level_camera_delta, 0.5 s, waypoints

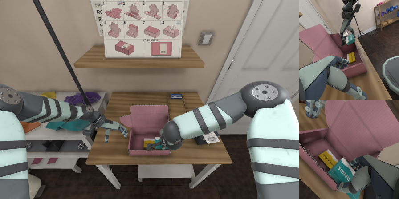R 67 557 287, -1 100 -8, 0 8 100, 50, tips 12 9 104, 17 71 106, 3 71 106, -11 71 102. L -173 550 305, 11 94 -32, -95 0 -32, 81, tips 13 11 103, 17 -89 104, 3 -89 105, -11 -90 102. Base. Head 0 42. Camera 1457, 0 67 74, 100 0 0

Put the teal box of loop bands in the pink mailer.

R441536552508500500485t500531492i500482498m500489498r501495500 L500500500t500500500i500499500r500500500 B500500500
